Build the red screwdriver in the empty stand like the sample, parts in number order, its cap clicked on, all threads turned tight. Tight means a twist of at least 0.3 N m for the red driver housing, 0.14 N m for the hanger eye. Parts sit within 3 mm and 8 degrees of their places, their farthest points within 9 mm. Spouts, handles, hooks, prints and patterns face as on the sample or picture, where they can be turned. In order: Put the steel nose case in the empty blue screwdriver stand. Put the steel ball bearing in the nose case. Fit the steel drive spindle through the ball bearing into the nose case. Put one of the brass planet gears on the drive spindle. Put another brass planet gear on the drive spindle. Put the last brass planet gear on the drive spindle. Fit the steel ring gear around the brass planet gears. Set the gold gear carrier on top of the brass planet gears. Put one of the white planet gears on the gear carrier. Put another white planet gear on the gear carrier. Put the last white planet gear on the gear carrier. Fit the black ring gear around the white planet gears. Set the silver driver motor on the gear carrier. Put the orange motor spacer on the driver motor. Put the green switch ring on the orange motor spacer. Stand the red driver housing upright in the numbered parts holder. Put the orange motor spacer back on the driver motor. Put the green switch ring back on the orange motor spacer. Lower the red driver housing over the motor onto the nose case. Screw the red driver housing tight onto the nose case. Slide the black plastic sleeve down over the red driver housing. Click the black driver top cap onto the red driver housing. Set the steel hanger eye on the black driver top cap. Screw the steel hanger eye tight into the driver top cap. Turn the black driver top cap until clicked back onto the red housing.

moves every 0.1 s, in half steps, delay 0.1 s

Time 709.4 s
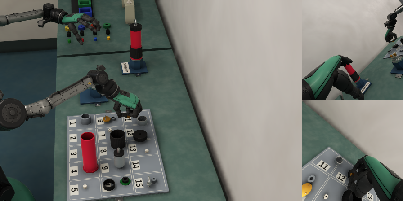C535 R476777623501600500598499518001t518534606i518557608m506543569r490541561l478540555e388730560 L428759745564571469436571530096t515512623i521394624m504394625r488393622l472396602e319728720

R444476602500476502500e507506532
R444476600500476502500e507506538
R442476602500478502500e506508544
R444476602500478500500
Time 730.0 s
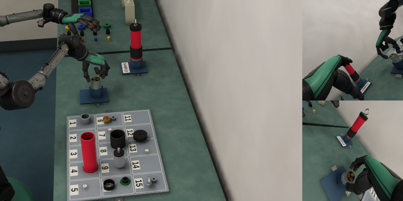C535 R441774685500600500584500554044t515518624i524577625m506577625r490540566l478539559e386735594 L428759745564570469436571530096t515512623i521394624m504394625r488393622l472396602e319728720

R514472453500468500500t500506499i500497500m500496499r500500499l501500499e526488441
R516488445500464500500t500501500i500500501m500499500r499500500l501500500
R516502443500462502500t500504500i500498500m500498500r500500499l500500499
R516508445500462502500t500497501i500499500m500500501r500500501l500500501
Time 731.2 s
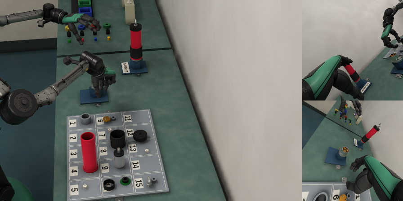C535 R450772655500600500526500597038t515520624i524573626m506574625r490540566l479539560e396725564 L428759745564570469436571530096t515512623i521394624m504394625r488393622l472396602e319728720

R516524445500464500500
R516532449500464500500
R513540460500470500500
R507540476500482500500
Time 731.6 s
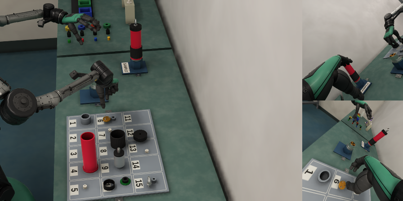C535 R453777644500600500501500600038t515520624i524573626m506574625r490540566l479539560e397723561 L428759745564570469436571530096t515512623i521394624m504394625r488393622l472396602e319728720

R502532490500492500500
R500518496
hold
hold
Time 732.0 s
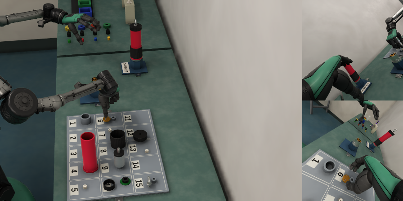C535 R454784641500600501492499600038t515520624i524573626m506574625r490540566l479539560e397724562 L428759745564571469436571530096t515512623i521394624m504394625r488393622l472396602e319728720

hold
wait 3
R500516498
R500532498
R500540498
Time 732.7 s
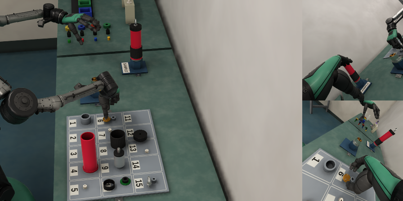C535 R454786640500600500492500600038t515520624i524573626m506574625r490540566l479539560e397724563 L428759745564570469436571530096t515512623i521394624m504394625r488393622l472396602e319728720

R500532500
R500520500
hold
R500500500500500500500
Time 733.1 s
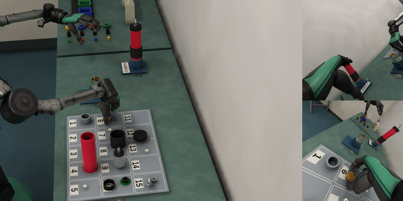C535 R454792640500600500492500600038t515520624i524573626m506574625r490540566l479539560e396726565 L428759745564571469436571530096t515512623i521394624m504394625r488393622l472396602e319728720

hold
Rt500503500i500496500m500497500
Rt500505500i500494500m500495500
Ri500494500m500495500
Rt500504500i500494500m500495500
Rt500504500i500494500m500495500
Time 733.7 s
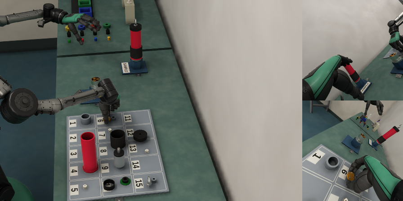C535 R454792640500600500492500600029t515524624i524568626m506569625r490540566l479539560e396726565 L428759745564571469436571530096t515512623i521394624m504394625r488393622l472396602e319728720

Ri500494500m500495500
Rt500499500i500498500m500499500
Rt500505499i499497499m500499499r500500499l500500499
Rt501510497i499496498m500497498r500500497l500500497
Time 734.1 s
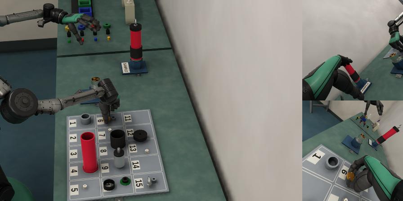C535 R454792640500600500492500600025t515525625i524563626m506566626r490540566l479539560e396726565 L428759745564570469436571530096t515512623i521394624m504394625r488393622l472396602e319728720

Rt501513497i499495498m500496498l501500497
Rr500500497
Ri499493498m500495498r500500497l501501498
Rr500500497l500500498
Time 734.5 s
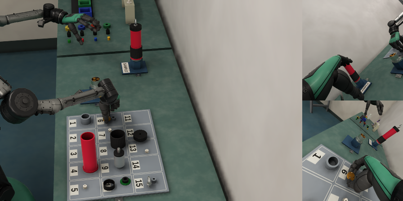C535 R454792640500600500492500600023t515527624i524563625m506566625r490540563l479539557e396726565 L428759745564571469436571530096t515512623i521394624m504394625r488393622l472396602e319728720

Rr500500497l500500498
Rr500500497l500500498
R500496500
R498482504r500501497l500501498
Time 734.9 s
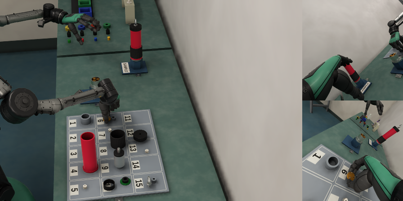C535 R454792640500600500492500600023t515527624i524563625m507565625r490540560l479540554e396726565 L428759745564571469436571530096t515512623i521394624m504394625r488393622l472396602e319728720

R496464512
R489448534
R482440557m499495499r499501499l500501499
R477440577500498500500
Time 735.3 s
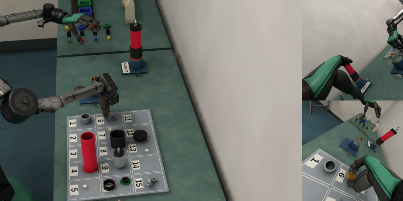C535 R454786643500600500492500600023t515527624i524563625m507565625r490541557l478541552e397725564 L428759745564571469436571530096t515512623i521394624m504394625r488393622l472396602e319728720

R475446585
R473452589500498500500t502511497r500502499l500500499
R473456587500498500500
R473460589
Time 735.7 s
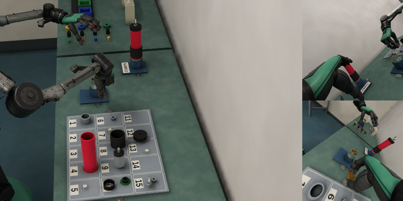C535 R449774660500600500491500600022t515527624i524563625m506565625r490542556l478542551e400724572 L428759745564571469436571530096t515512623i521394624m504394625r488393622l472396602e319728720

R473464589500498500500
R473476589
R475490581502496500500
R482510555502498500500
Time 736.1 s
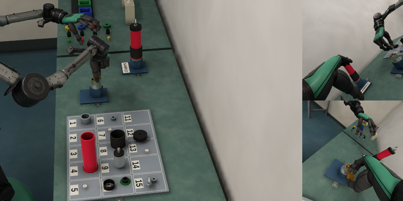C535 R443768678500600500490500599022t515527624i524563625m506565625r490543556l478541551e402723585 L428759745564571469436571530096t515512623i521394624m504394625r488393622l472396602e319728720

R491522526
R498520506
hold
hold
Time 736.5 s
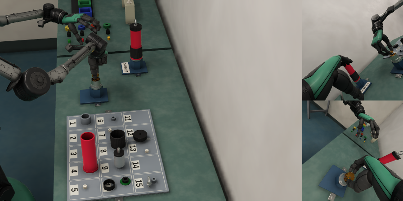C535 R441770686500600500489500599022t515527624i524563625m506565625r490543556l478541551e401723592 L428759745564571469436571530096t515512623i521394624m504394625r488393622l472396602e319728720

hold
hold
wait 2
R500500498
R498504498
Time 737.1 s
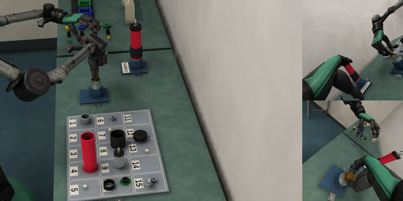C535 R441771686500600501489499599022t515527624i524563625m506565625r490543556l478541551e401723591 L428759745564571469436571530096t515512623i521394624m504394625r488393622l472396602e319728720

R498506498t500511497
R498506498
R500506500
R500506500
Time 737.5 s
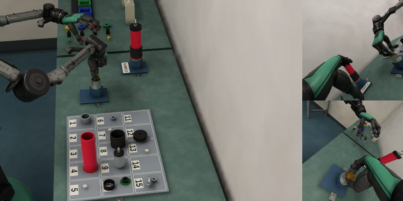C535 R441772685500600501489500599022t514527624i524563625m506565625r490543556l478541551e401724591 L428759745564570469436571530096t515512623i521394624m504394625r488393622l472396602e319728720

hold
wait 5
R500502498
R500506498
hold
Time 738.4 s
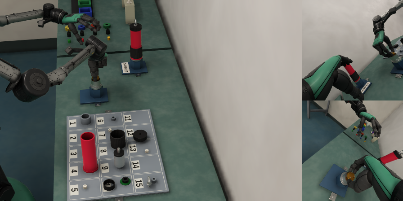C535 R441773685500600501489499599022t514527624i524563625m506565625r490543556l478541551e400724591 L428759745564571469436571530096t515512623i521394624m504394625r488393622l472396602e319728720

hold
hold
Rt501506499i499497499m500498499
Rt500501500i500500501m500499500
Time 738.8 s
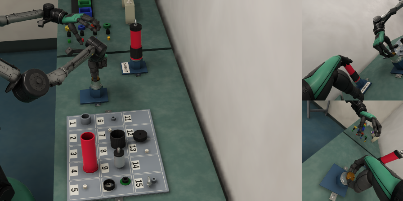C535 R441773685500600501489499599022t514527624i524563625m506565625r490543556l478541551e400724591 L428759745564570469436571530096t515512623i521394624m504394625r488393622l472396602e319728720

Rt500499500i500501500m500501500
Rt500499500i500502500m500502501
Rt500498499i500502499m500503500
Rt500498500i500503500m500504501
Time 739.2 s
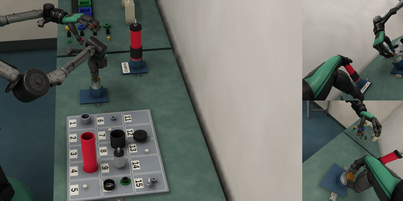C535 R441773685500600501489499599026t514524624i524565626m506566625r490543556l478541551e400724591 L428759745564571469436571530096t515512623i521394624m504394625r488393622l472396602e319728720

Rt500495500i500508500m500508500r500498504l501499503
Rt501497501m501509501l500499503
Rr500498507l501498506
Rm500501500r500500504l500499504
